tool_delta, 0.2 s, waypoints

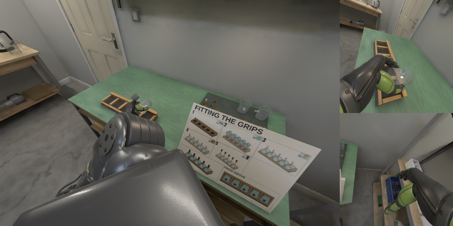R 521 109 -58, 0 100 0, 91 0 41, 96, tips 15 -12 123, 21 106 124, 4 106 125, -13 107 122, -28 104 102. L -156 483 520, 46 53 71, 86 -5 -52, 52, tips 15 -14 125, 24 -79 125, 6 -83 126, -10 -43 56, -22 -42 51. Base. Head 66 46. Camera 614, 0 72 69, 100 0 0

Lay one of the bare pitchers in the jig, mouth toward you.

R500500500 L473496500498505495485t503465491i498517497m500520496r500501500l500500500 B500500500 E499500
